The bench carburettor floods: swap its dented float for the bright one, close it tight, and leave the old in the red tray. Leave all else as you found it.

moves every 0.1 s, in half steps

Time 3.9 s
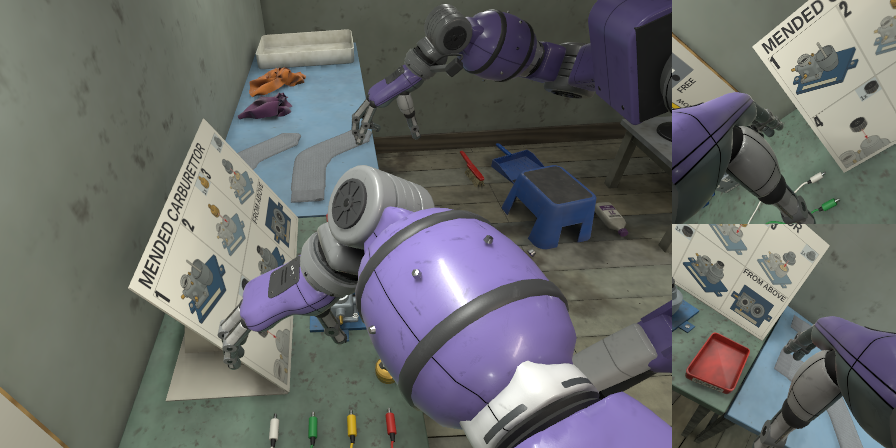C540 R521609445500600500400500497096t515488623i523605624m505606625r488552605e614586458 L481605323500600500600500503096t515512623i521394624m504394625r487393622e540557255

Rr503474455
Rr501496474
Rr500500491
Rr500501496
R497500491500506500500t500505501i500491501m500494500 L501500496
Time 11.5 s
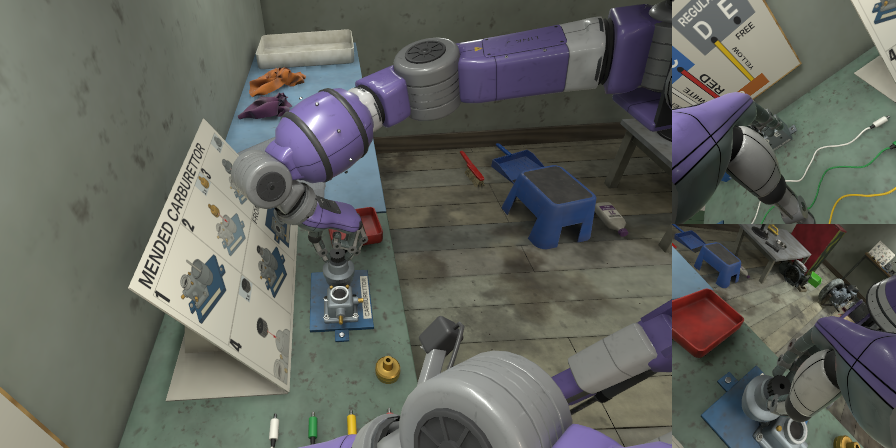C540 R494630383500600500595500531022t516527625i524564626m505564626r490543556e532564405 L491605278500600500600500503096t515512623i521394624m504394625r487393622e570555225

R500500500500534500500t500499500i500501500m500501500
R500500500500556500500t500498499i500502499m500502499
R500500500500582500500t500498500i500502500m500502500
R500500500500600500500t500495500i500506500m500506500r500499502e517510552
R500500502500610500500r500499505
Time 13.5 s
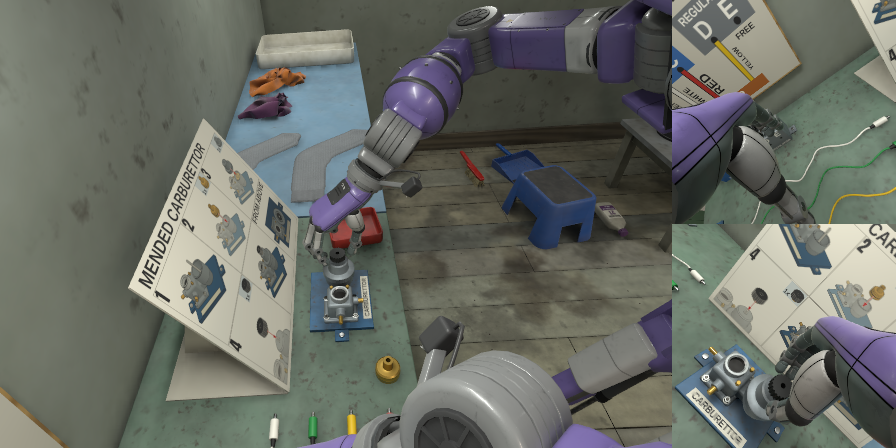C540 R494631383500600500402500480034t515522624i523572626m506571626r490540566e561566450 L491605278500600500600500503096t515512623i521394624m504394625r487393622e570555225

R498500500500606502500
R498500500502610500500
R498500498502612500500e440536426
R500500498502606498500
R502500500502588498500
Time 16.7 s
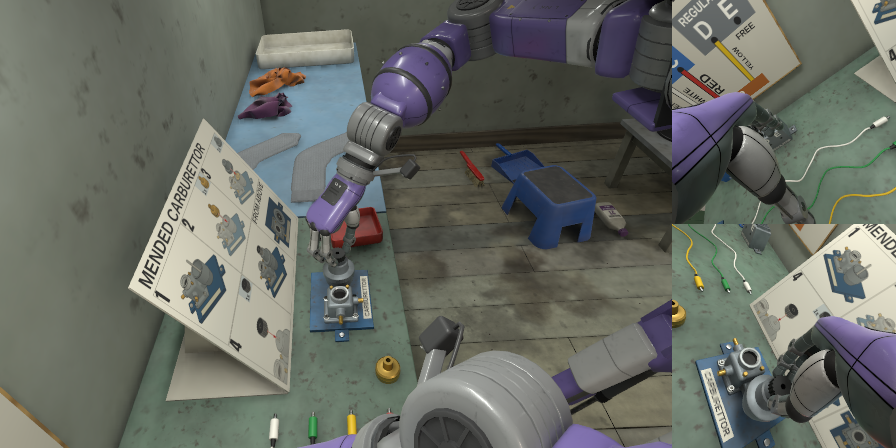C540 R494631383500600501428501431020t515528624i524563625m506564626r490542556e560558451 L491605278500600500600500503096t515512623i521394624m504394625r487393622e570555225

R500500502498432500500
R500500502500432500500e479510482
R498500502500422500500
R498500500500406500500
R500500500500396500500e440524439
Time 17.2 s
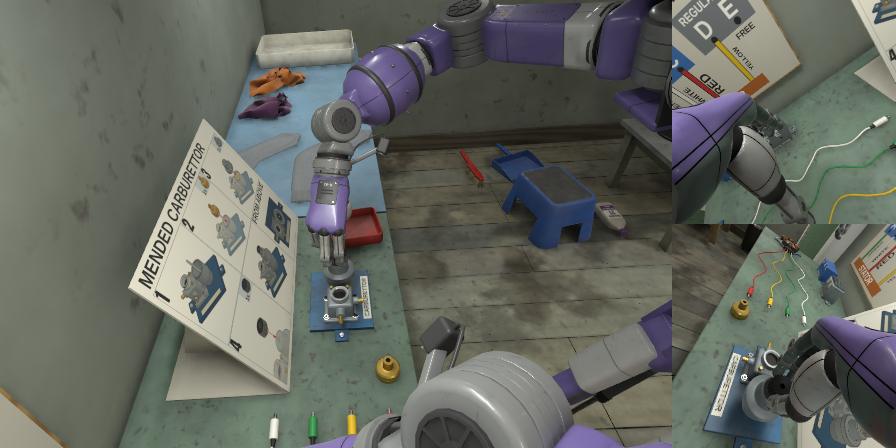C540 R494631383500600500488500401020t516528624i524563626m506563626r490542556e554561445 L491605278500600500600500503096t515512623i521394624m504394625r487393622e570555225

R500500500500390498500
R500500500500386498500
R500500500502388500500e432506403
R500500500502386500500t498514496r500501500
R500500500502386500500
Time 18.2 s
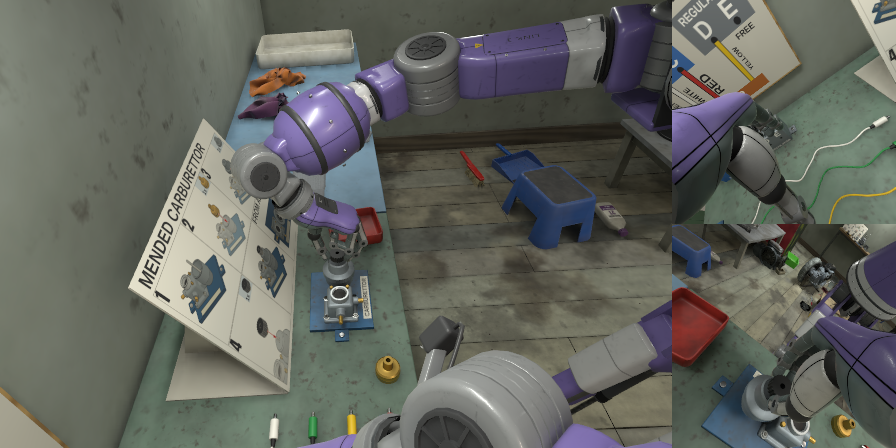C540 R494630383500600499598500520020t515528624i524563626m506563626r490543556e532562406 L491605278500600500600500503096t515512623i521394624m504394625r487393622e570555225

R500500498502470500500
hold
hold
R500500498502502500500t499511497i499494498m500495498
R500500498502510500500t500504499i500498499m500498499
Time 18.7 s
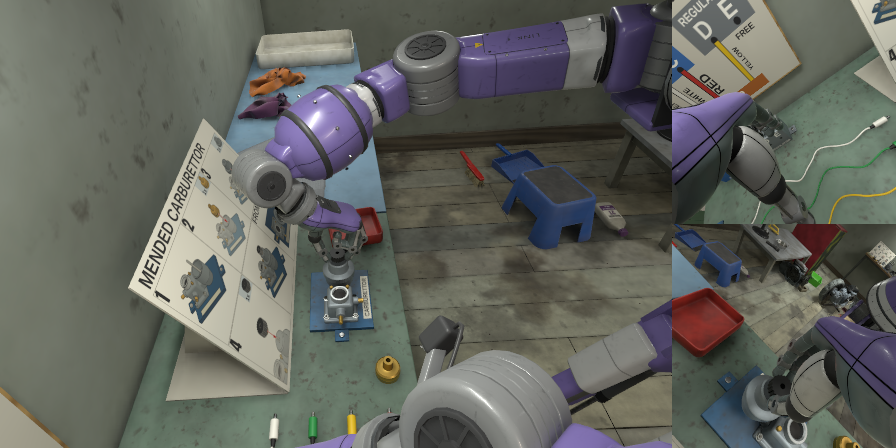C540 R494630383500600499595500532020t515528624i524563626m506563626r490543556e532562406 L491605278500600500600500503096t515512623i521394624m504394625r487393622e570555225

R500500498502528500500t500499500i500501500m500501500e500500500
R500500500502552500500t500499500i500501500m500501500
R498500500502580500500t500498500i500502500m500502500
R500502500500600500500t500498500i500502500m500502500e516510548
R500500502500606500500t500495500i499507500m500506500r500499501
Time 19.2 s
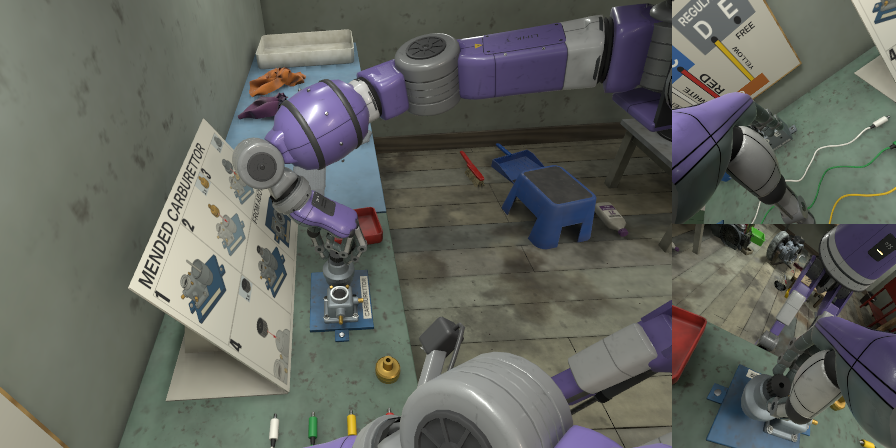C540 R494631383500600500598500479026t515525624i525566626m506566626r490543556e533564410 L491606278500600500600500503096t515512623i521394624m504394625r487393622e570555225

R500500502500612500500t500496500r500499505
R502500502498612500500t500498500i499504500r500497506e549502602
R502500502498612500500r500498506
R500498502500612502500r500499505
R500500500500610502500e569488591
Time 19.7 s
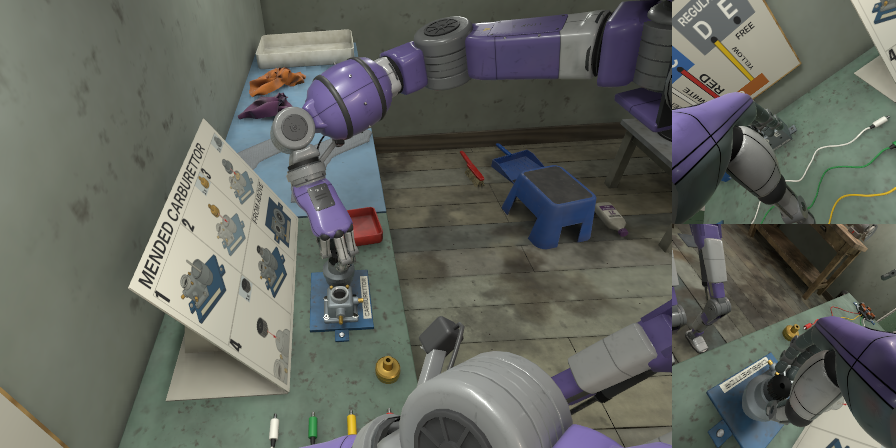C540 R494631383500600501537501407035t515522624i523572626m506571626r490540564e545564434 L491605278500600500600500503096t515512623i521394624m504394625r487393622e570555225

R502500500498610502500r500500502
R502500500498604502500r500500501e558472563
R502498500498592502500
R502498500498572502500e526464527
R502500500500564500500
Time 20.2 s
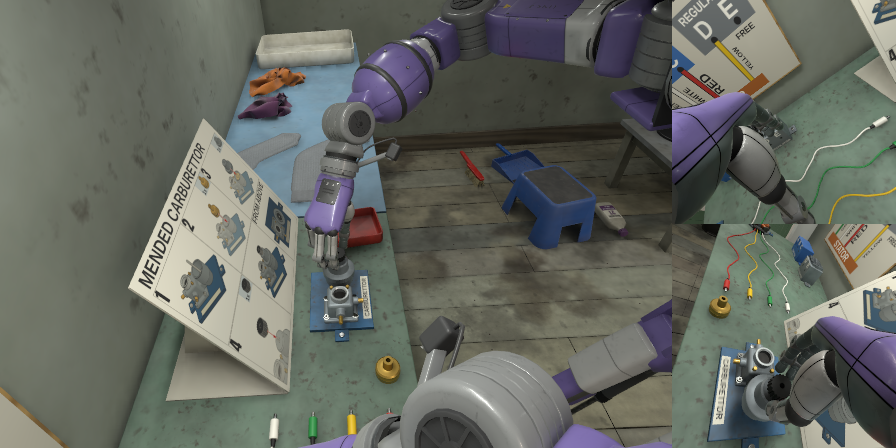C540 R494631384500600501453501412035t515522624i523572626m506571626r490540566e557557449 L491605278500600500600500503096t515512623i521394624m504394625r487393622e570555225

R500500498500562500500
R502500498500562500500e505482505
R502500498500560500500
R500498498500560502500
R500502500500572500500
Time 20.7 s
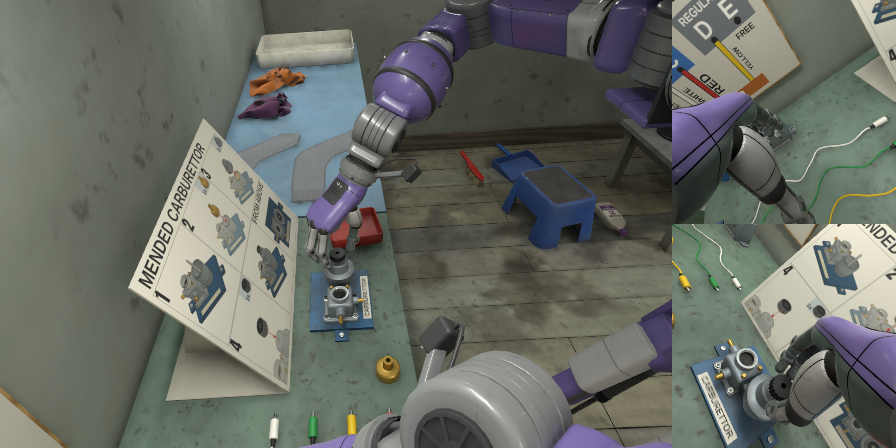C540 R495631383501600501415501448035t515522624i523572626m506571626r490540566e559554450 L491605278500600500600500503096t515512623i521394624m504394625r487393622e570555225

R498500500500588502500
R498500500500602502500e465526467
R498498500500608502500
R498498500502612500500
R500502500502614500500e436528424
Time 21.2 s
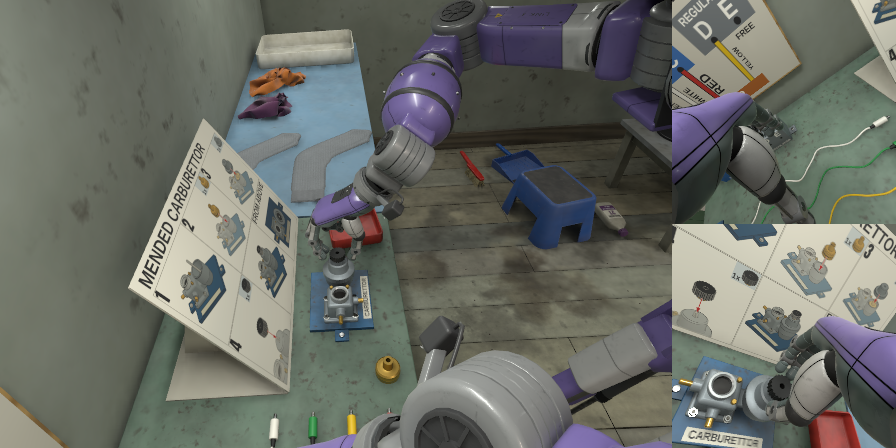C540 R494630384500600499406500533035t515522624i523572626m506571626r490540566e550562441 L491605278500600500600500503096t515512623i521394624m504394625r487393622e570555225

R500502498502602500500
R500500498502584498500
R502500498502558498500
R502500500502528498500
hold
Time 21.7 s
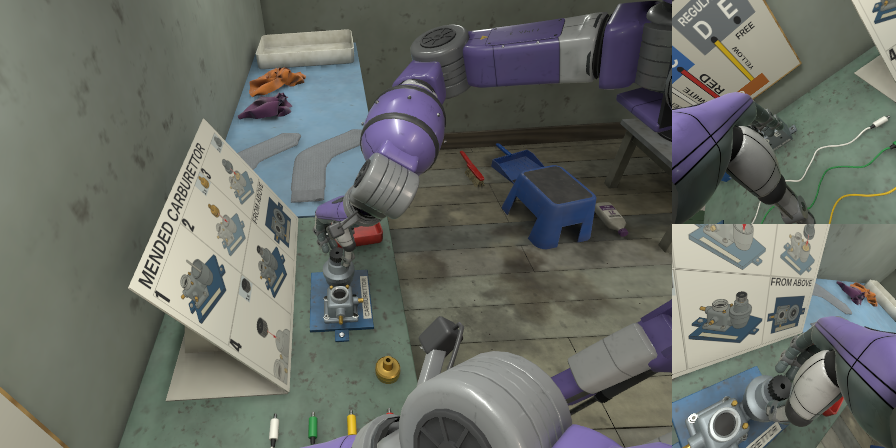C540 R494630383499600500443500582035t515522624i523572626m506571626r490540566e542567428 L491606278500600500600500503096t515512623i521394624m504394625r487393622e570555225

hold
hold
Rt500505500i500494500m500494500
hold
Ri500494499m500494499
R498500500t500504500i500494499m500494499
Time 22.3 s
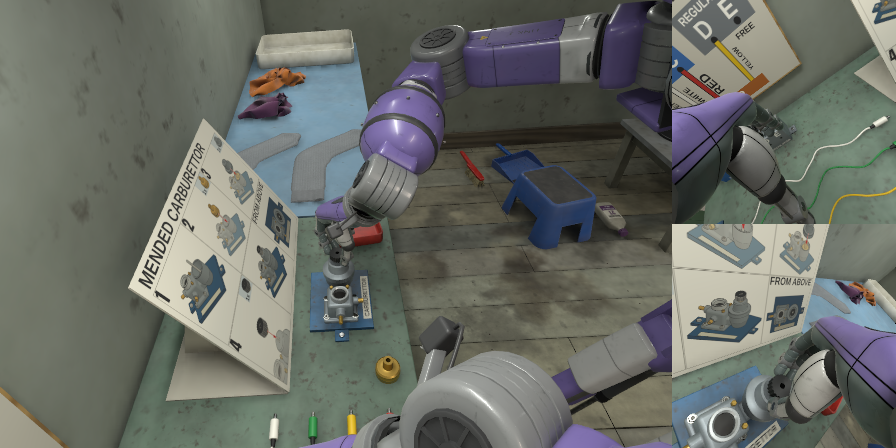C540 R494630383500600501443499582025t515526624i523566625m506565626r490540566e542567428 L491605278500600500600500503096t515512623i521394624m504394625r487393622e570555225

Ri500495500m500494500
Rt500502499i500499500m500499499
Rt501508498i500499499m500498498r500500498
Rt501514496i499496498m500495497r500500497
R500500500500488500500i499495498r500500497e503490509
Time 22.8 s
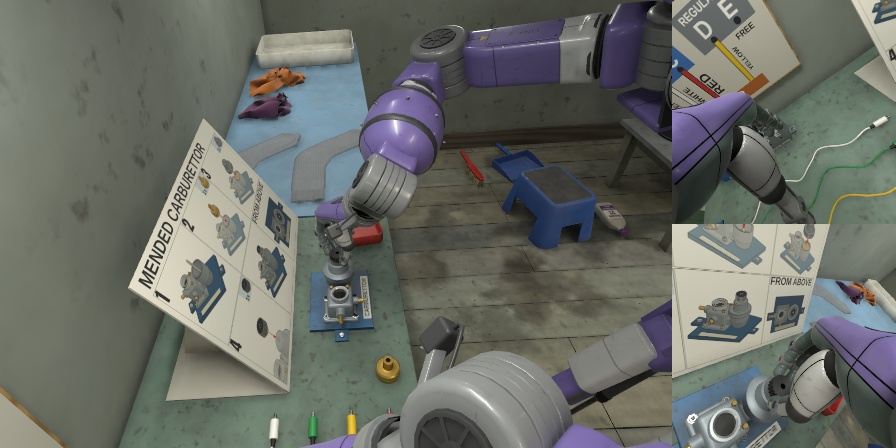C540 R494631383500600501443500582021t515528624i524564625m506564625r490540563e542567428 L491605278500600500600500503096t515512623i521394624m504394625r487393622e570555225

R500500500498464500500t501513497i499494499m500493498r500500497
R500500500498436500500r500500497
R500500500500410500500r500500497e543474565
R500500500500394500500r500501497
R500500500498390500500
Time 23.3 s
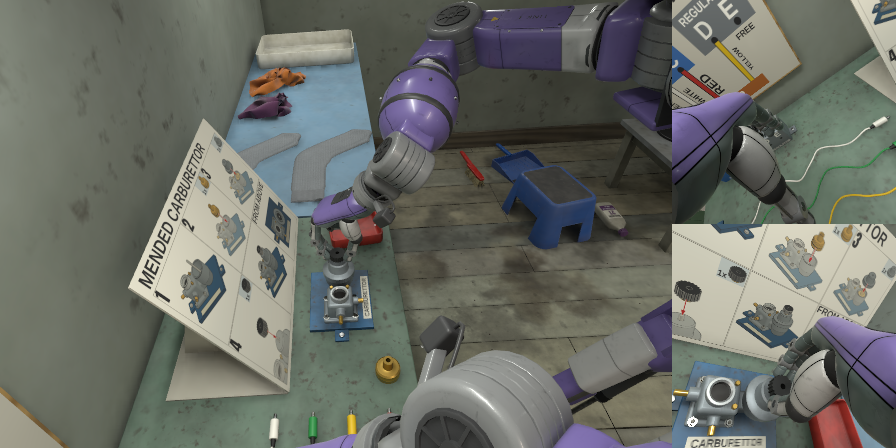C540 R494631383500600501403500525021t516528624i523564625m506563625r490541559e549561440 L491605278500600500600500503096t515512623i521394624m504394625r487393622e570555225

R500500500498388500500r500501498e558472561
R502502500498392500500
R502502500498402500500r500501498e524460525
R502502500498418500500
R500502500498436500500
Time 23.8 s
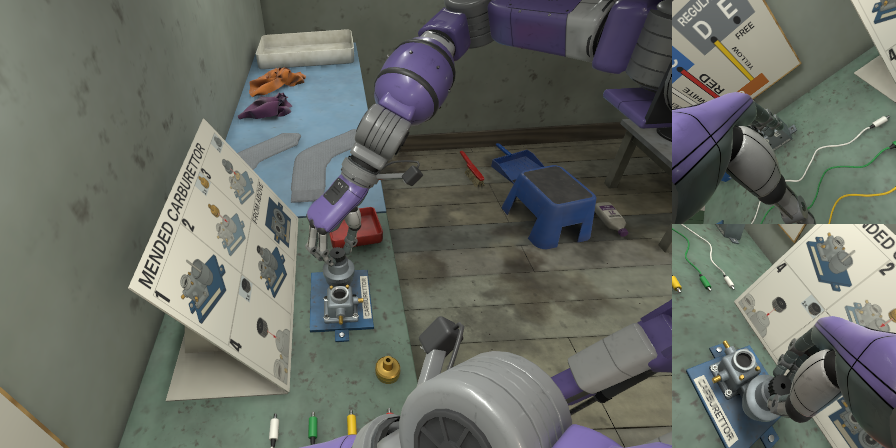C540 R494631383500600500417500444020t516528624i524564625m506564625r490542556e558553450 L491606278500600500600500503096t515512623i521394624m504394625r487393622e570555225

R500502500500442500500
R500500500500442500500
R500502500500442500500e488500490
R500502500500444500500
R500500500500442500500
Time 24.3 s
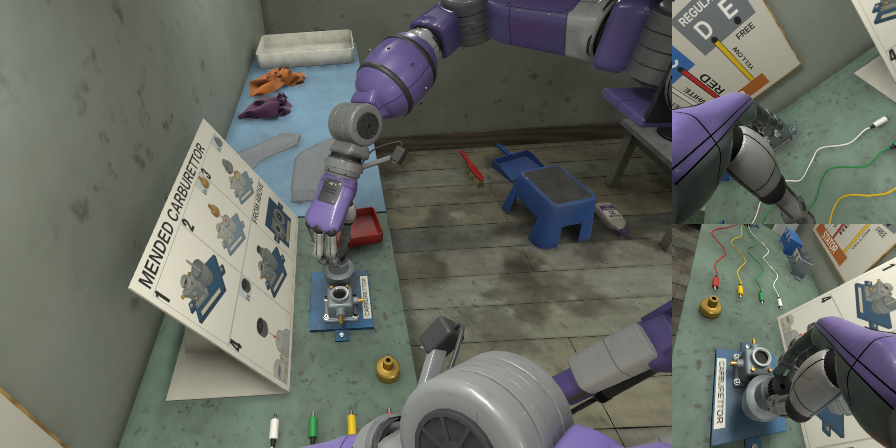C540 R494630383500600500455500411021t516528624i524564625m506564625r490542556e556551448 L491605278500600500600500503096t515512623i521394624m504394625r487393622e570555225

R500502500500428498500
R500502500500410498500e459534458
R500502500500394500500
R500502500500388500500
R500502500500386500500e433516409
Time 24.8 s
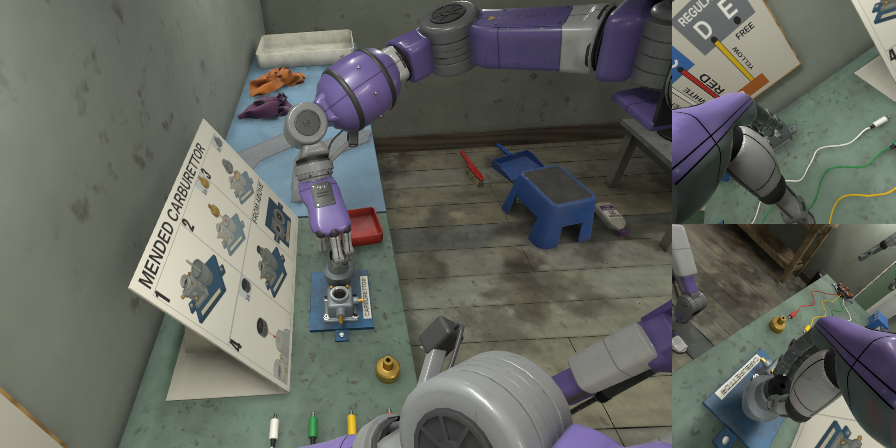C540 R494630383500600500537500407021t516528624i524564625m506563625r490542556e546560437 L491605278500600500600500503096t515512623i521394624m504394625r487393622e570555225

R500502500502386500500
R500500498502386500500t499513496i499494498r500501500
R502502500502388500500e453502400
R502502500504388501500
R500500500504388501500
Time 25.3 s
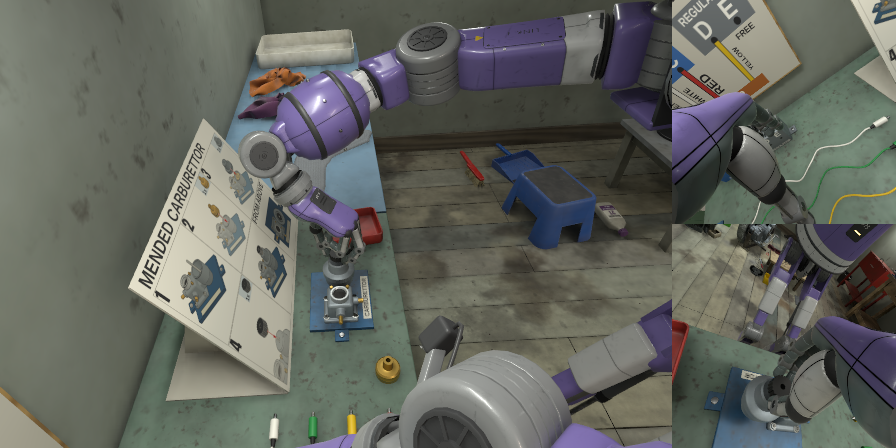C540 R494630383500600499598500480021t516527624i523563625m506563625r490543556e533561413 L491605278500600500600500503096t515512623i521394624m504394625r487393622e570555225

R500500500504398501500e482488444
R500500500504414501500
R500500500502442500500
R500500500502472500500
hold
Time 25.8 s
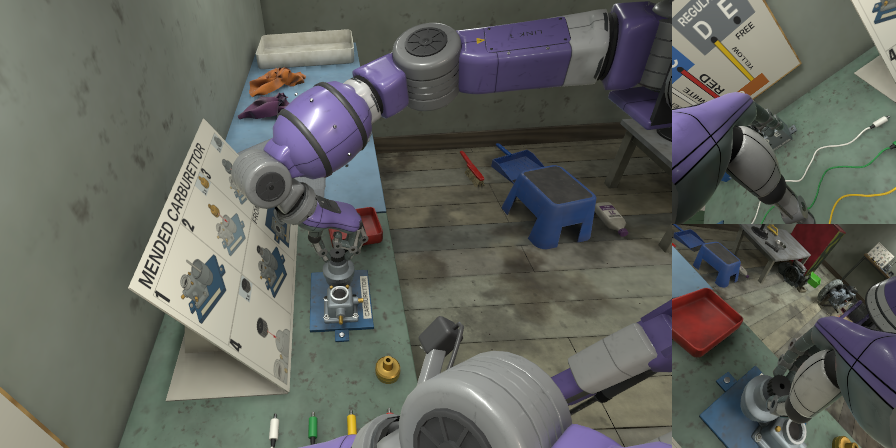C540 R494630383501600499595499532021t516527624i523563625m506562625r490543556e531559404 L491606278500600500600500503096t515512623i521394624m504394625r487393622e570555225

hold
R500502500502502502500t499510498i500496499m500497499
R500502500502510502500t500503500i500499500m500499500
R500500500502530500500t500499500i500501500m500501500
R500502500502552500500t500499500i500502500m500501500
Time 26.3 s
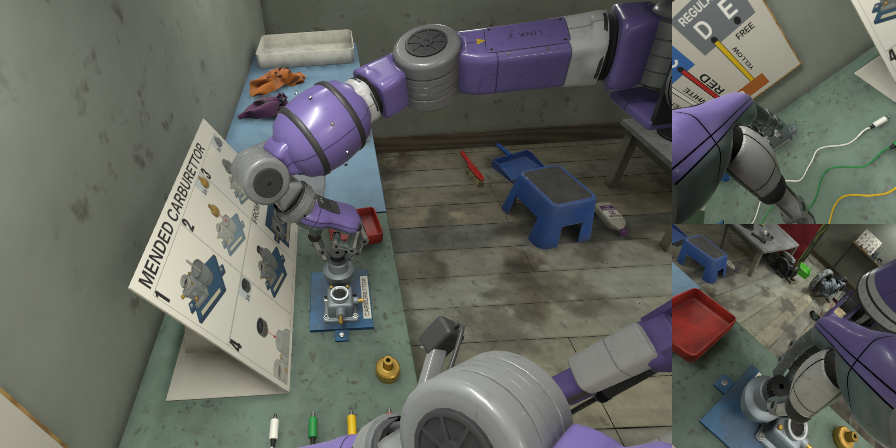C540 R495630383501600500598499519024t516526625i524564625m506564625r490543556e531560405 L491605278500600500600500503096t515512623i521394624m504394625r487393622e570555225

R500502500500578500500t500498500i500502500m500502500e507508528
R498500502500598502500t500498500i500503500m500503500
R497500504500608500500t500496500i500505500m500507500r500499502
R499500504500612500500r500499505e535500589
R500500502500610500500t499499500i500503500r500499505
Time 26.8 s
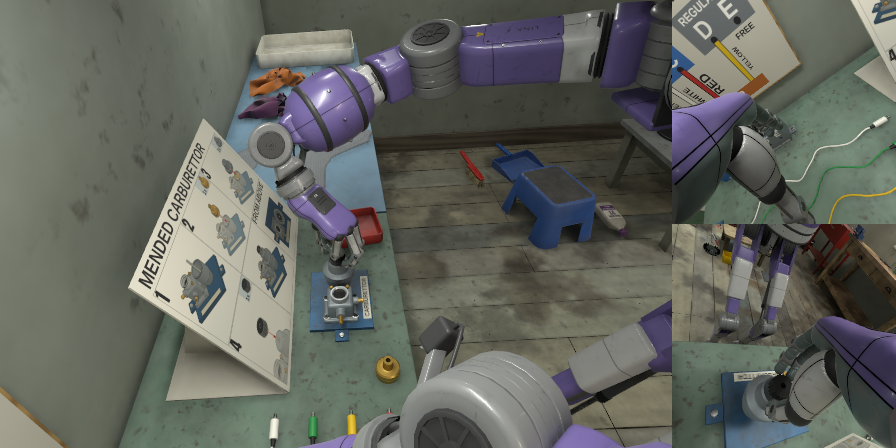C540 R494631383500600501577500436034t516522624i524570625m506570625r490542560e536562419 L491605278500600500600500503096t515512623i521394624m504394625r487393622e570555225

R500498500500612500500r500499505
R500498502500612502500r500499505e563486601
R500498502498612502500r500499504
R500498500498608502500
R502500500500604502500r500499501e556468561
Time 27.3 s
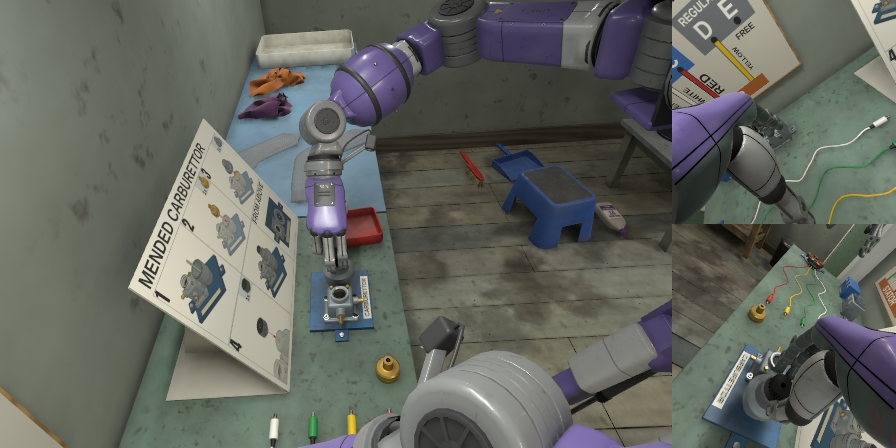C540 R494631383501600501489501401034t515522625i524571625m506571625r490541566e550558442 L491605278500600500600500503096t515512623i521394624m504394625r487393622e570555225

R502498500500588502500
R500496498498568502500e519454520
R500500498498556502500
R500500500500552502500
R502500500500550500500e507482505
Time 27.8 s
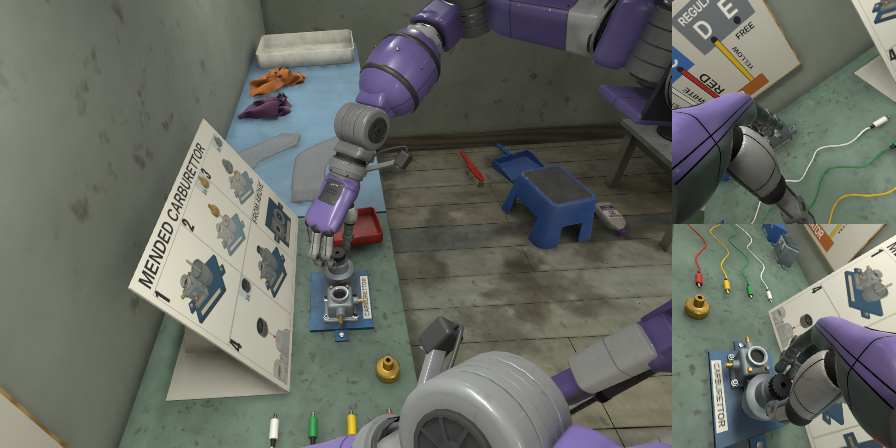C540 R494631384500600501436501423034t515522625i524571625m506571625r490540566e555548447 L491605278500600500600500503096t515512623i521394624m504394625r487393622e570555225

R502498498498552500500e512510510
R500500498498554500500
R500500500500554500500
R498500500502562500500
R498500500500582500500
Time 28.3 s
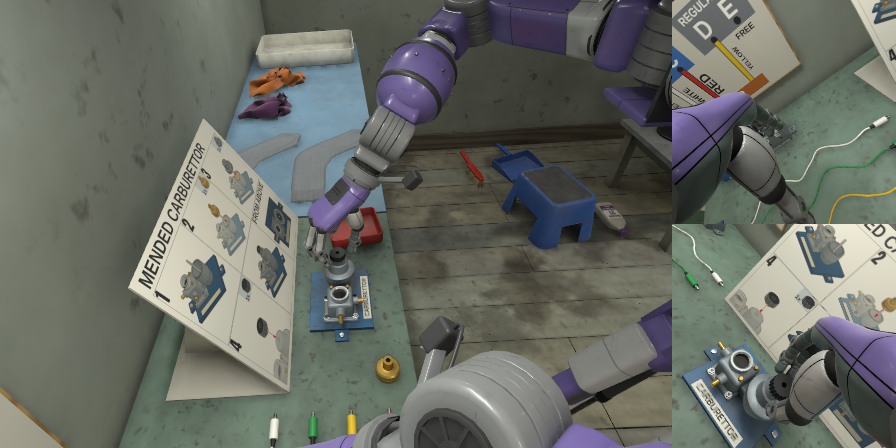C540 R494631383501600501406501465034t515522625i524571625m506571625r490540566e557552449 L491605278500600500600500503096t515512623i521394624m504394625r487393622e570555225

R498500500500598502500
R498498500502606502500e455528457
R498500500502610502500
R498500498502612500500e438522428
R500500498500604498500
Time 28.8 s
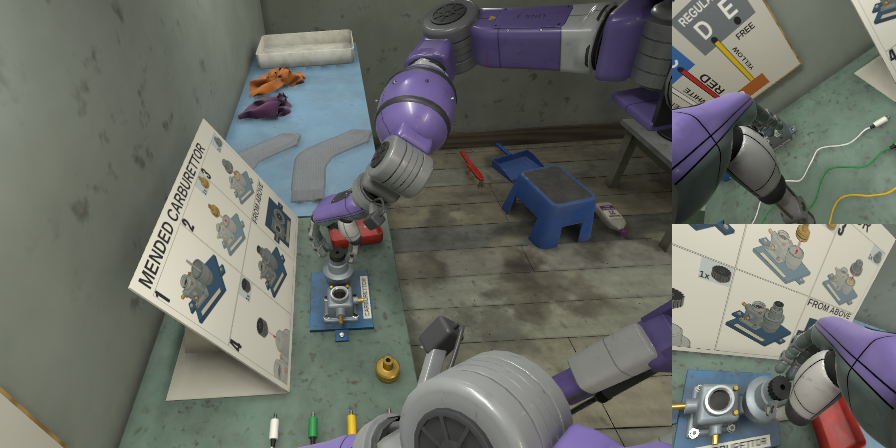C540 R494630383500600499417500556034t515522625i524571625m506571625r490540566e547560438 L491605278500600500600500503096t515512623i521394624m504394625r487393622e570555225

R502500498502588498500
R502504500502562498500e470516452
R502502500502532498500
hold
hold
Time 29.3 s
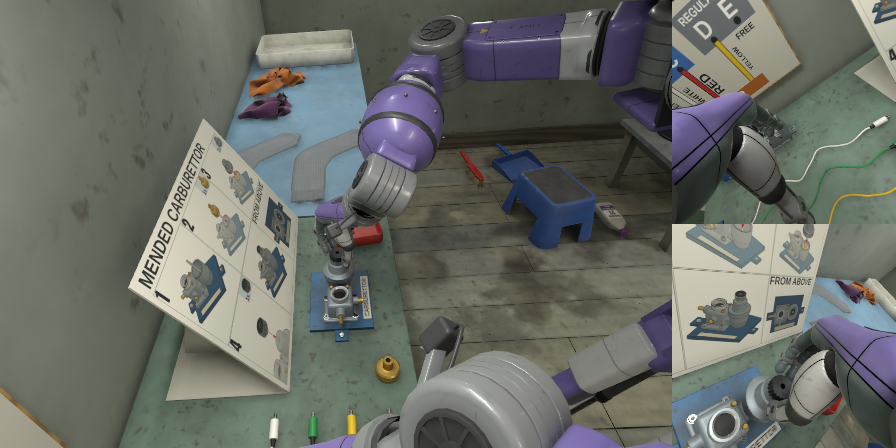C540 R494631384500600500444500583034t515522625i524571625m506571625r490540566e541563428 L491605278500600500600500503096t515512623i521394624m504394625r487393622e570555225

R500500498500500500500
hold
hold
Rt500505500i500496500m500495500
hold
R500498500t500505500i500496500m500495500
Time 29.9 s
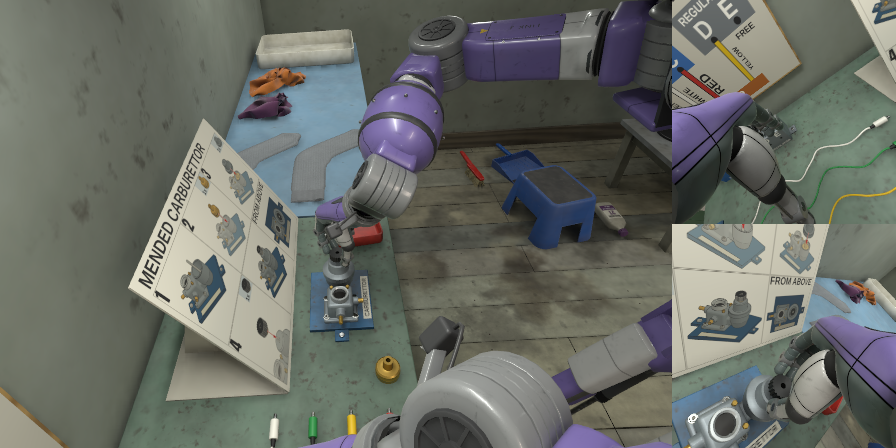C540 R494630383500600500444500583027t515526625i524568625m506567625r490540566e540563428 L491605278500600500600500503096t515512623i521394624m504394625r487393622e570555225

Rt500505500i500496500m500495500
Rt500505500i500496500m500495500
Rt500500499i500495500m500500499
Rt500504499i500499500m500498499
Rt501510497i499497499m500495498r500500498
R500500500t501513497m500494498r500500497
Rt501512497i499496498r500500497
